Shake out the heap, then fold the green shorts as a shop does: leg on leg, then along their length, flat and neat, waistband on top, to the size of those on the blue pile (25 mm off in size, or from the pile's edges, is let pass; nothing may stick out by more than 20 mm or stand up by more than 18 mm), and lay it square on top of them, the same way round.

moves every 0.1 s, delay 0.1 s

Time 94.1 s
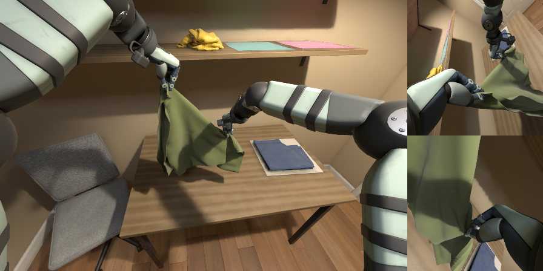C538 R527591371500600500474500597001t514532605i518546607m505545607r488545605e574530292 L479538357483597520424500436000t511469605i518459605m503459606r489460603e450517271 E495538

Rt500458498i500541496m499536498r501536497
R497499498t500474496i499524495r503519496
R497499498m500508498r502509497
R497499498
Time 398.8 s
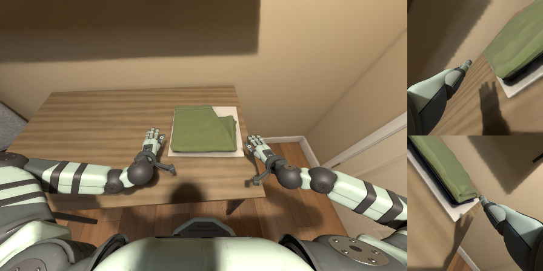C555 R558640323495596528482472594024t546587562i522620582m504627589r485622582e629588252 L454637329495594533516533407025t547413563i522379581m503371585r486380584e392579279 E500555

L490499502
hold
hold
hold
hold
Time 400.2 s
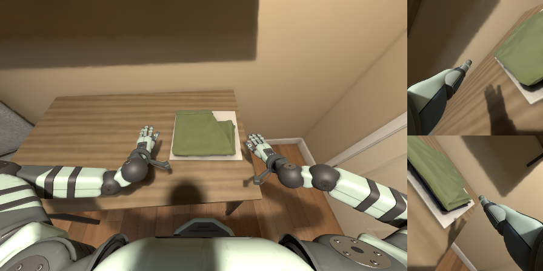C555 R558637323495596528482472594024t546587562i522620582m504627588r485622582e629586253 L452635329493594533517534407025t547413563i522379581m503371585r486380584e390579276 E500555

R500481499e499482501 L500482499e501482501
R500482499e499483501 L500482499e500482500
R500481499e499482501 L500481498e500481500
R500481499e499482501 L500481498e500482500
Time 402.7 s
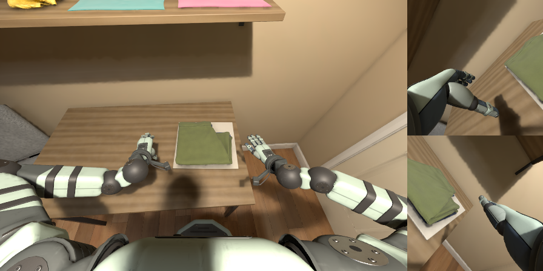C555 R558639323495596528482472594024t546587562i522620582m504627589r485622582e629588252 L452637330493594533517534407080t518507604i518411604m504410605r490409602e391580276 E500555

Rm500501498
Rt512491506i499495506m500497502r500499501 Lt498501500
Rt519468521i498488512m500487510r501494506
Rt508443535i496475519m500475513r503483514
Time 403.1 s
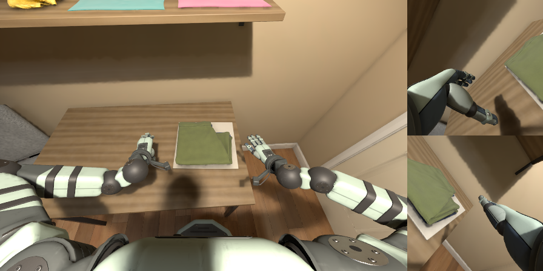C555 R558640323495596528482472594025t553582565i522618585m504623593r485621583e629588252 L452637330493594533517534407080t513511603i518411604m504410605r490410602e391580276 E500555

Rt475426536i496475516m500474510r503477515
Rt451431522i497481510m500478504r503477513
Rt457457507i499491504
Rt476478498r501492503
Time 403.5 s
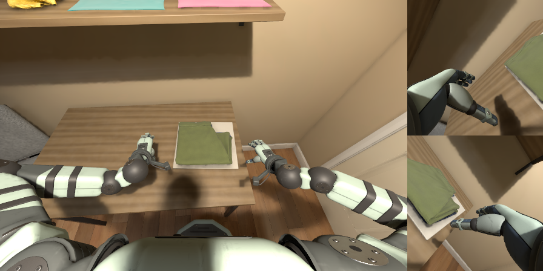C555 R558639323495596528482472594076t529503606i518591603m504592605r489595600e629588252 L452637330493594533517534407080t513511603i518411604m504410605r490410602e391580276 E500555

Rt490492498
Rt496496499
hold
hold
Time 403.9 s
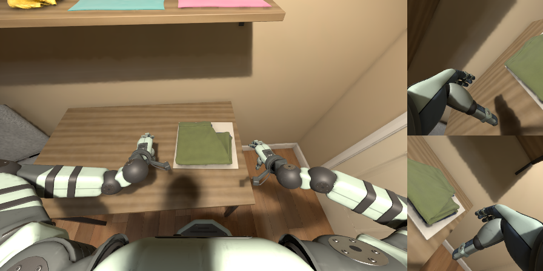C555 R558640323495596528482472594080t513490603i518589604m504590605r489590602e629588252 L452637330493594533517534407080t513511603i518411604m504410605r490410602e391580276 E500555

hold
hold
hold
hold
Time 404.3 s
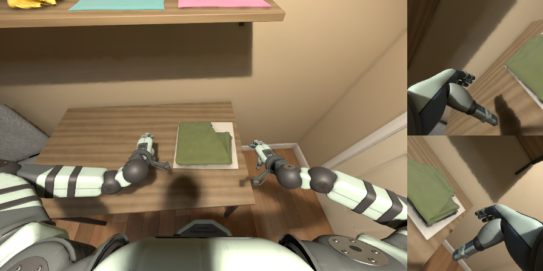C555 R558639323495596528482472594080t513490603i518589604m504590605r489590602e629588252 L452637330493594533517534407080t513511603i518411604m504410605r490410602e391580276 E500555

hold
hold
hold
hold
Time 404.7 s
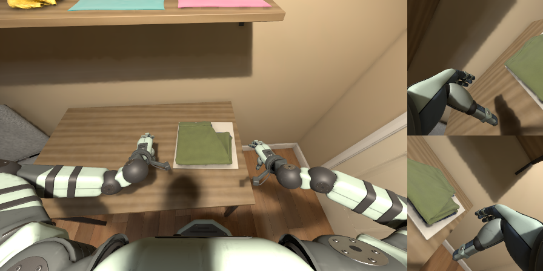C555 R558639323495596528482472594080t513490603i518589604m504590605r489590602e629588252 L452637330493594533517534407080t513511603i518411604m504410605r490410602e391580276 E500555

done
